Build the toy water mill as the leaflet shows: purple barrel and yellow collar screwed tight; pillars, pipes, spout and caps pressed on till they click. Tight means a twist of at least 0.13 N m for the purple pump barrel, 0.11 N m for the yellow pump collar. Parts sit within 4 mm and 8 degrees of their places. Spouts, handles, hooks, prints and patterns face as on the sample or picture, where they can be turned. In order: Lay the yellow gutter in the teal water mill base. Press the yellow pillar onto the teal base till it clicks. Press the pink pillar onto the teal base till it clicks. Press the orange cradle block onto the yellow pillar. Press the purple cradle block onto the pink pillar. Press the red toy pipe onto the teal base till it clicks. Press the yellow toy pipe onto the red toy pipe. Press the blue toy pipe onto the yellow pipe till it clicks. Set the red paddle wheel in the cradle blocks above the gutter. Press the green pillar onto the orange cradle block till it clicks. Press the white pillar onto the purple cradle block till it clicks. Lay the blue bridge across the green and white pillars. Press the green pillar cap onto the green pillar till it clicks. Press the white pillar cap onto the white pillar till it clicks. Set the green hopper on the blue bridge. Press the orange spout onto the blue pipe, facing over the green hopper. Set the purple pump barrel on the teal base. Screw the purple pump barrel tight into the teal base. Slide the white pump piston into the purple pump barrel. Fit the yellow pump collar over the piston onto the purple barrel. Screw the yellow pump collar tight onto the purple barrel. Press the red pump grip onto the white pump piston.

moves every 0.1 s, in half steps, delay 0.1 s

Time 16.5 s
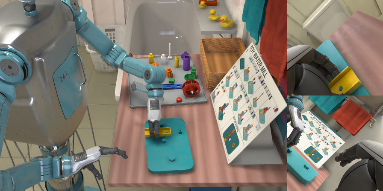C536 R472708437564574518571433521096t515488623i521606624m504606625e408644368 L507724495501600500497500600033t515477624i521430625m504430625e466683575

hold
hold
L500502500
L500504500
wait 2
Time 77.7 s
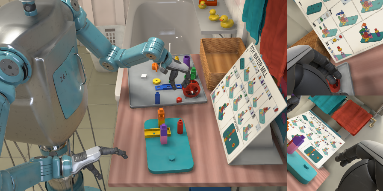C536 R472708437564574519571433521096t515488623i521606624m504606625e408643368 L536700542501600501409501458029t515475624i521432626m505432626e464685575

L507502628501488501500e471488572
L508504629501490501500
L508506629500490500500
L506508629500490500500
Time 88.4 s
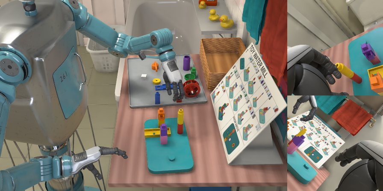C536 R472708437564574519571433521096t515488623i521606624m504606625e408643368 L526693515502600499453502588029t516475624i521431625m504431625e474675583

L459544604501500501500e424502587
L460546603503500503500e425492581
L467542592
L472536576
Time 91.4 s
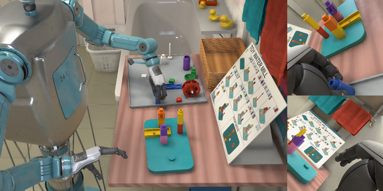C536 R472708437564574519571433521096t515488623i521606624m504606625e408644368 L513720548501600500453500588017t515469624i521437625m504437625e444674610

L500488497t502482494i499510496m500506497
L502466496i499511496m500507497
L510442478500504500500
L520426447499510501500
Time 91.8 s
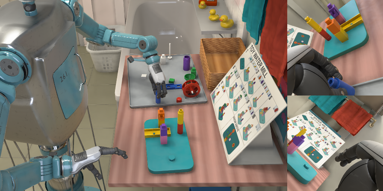C536 R472708437564574519571433521096t515488623i521606624m504606625e408644368 L513715547501600500453500588014t516467624i521437625m504438625e445674610

L530422422499516501500t502483494
L536426409501518501500
L539432403501518501500
L539436400500520500500
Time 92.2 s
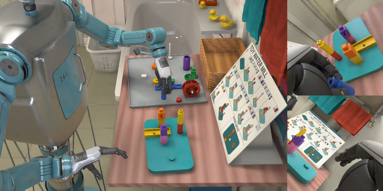C536 R472708437564574518571433521096t515488623i521606624m504606625e408644368 L520700531500600500463500593014t516467624i521437625m504438625e460673601

L540440397499520499500e583486404
L541444396499520499500
L538454402500520500500t502480493i500513496m500508498
L533466411500518500500t502478492i500515495m501508497
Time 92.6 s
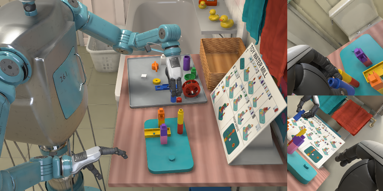C536 R472708437564574518571433521096t515488623i521606624m504606625e408644368 L528687509500600500477500597014t516467624i521437625m504438625e479670582

L526484431499512499500t503475490i499516494m501509496
L517506456499508499500i499516494
L510514478
L503510492
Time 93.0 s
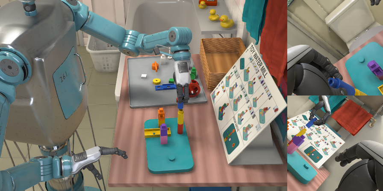C536 R472708437564574518571433521096t515488623i521606624m504606625e408644368 L533686497500600501486499599014t516466624i521438625m504438625e487665568

hold
hold
hold
hold
L501504504497500500500
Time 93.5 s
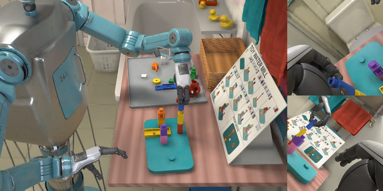C536 R472708437564574519571433521096t515488623i521606624m504606625e408644368 L533686496500600500486500599013t516466624i522438625m504438625e487665567

L500506508494500500500
L500508506
L499506501497500500500
L500506500
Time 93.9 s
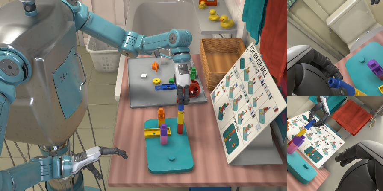C536 R472708437564574518571433521096t515488623i521606624m504606625e408644368 L533687497500600498486502599013t516466624i522438625m504438625e486666568

L500506500
hold
hold
hold
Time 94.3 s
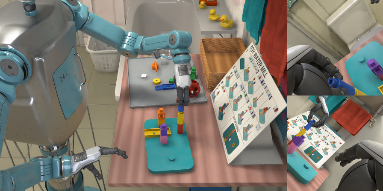C536 R472708437564574518571433521096t515488623i521606624m504606625e408644368 L533688497500600497486503599013t516466624i522438625m504438625e485667568

L500506500
L500512500
L500514500
L500510500
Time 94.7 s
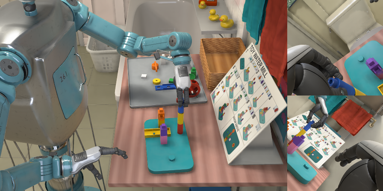C536 R472708437564574518571433521096t515488623i521606624m504606625e408644368 L533690497500600497486503599013t516466624i522438625m504438625e485667569

hold
hold
Lt502481493i499512496m500507497
L500504500503500500500t501494498i500504499m500502499
Lt500501500i500499500m500499500
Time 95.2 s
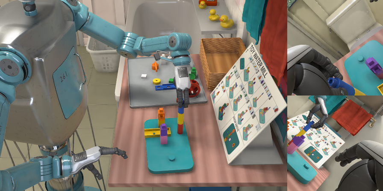C536 R472708437564574518571433521096t515488623i521606624m504606625e408644368 L533690497500600497486503599014t516466624i522438625m504438625e485668569

L500504500500500500500t500501500i500499500m500499500
L501502501t500501500i500498500m500498500
L501492501t500502500i500498500m500498500
L501462499503500500500i500497500m500497500
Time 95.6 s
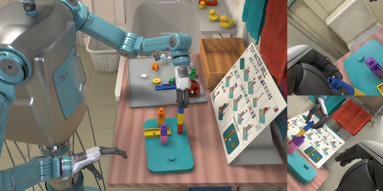C536 R472708437564574519571433521096t515488623i521606624m504606625e408644368 L533691497500600497486503599018t516469624i522435625m504436625e485668569

L502434490506500500500i500498500
L504450475t500502500i499500500
L506484465t500502500
L506508473t500502500
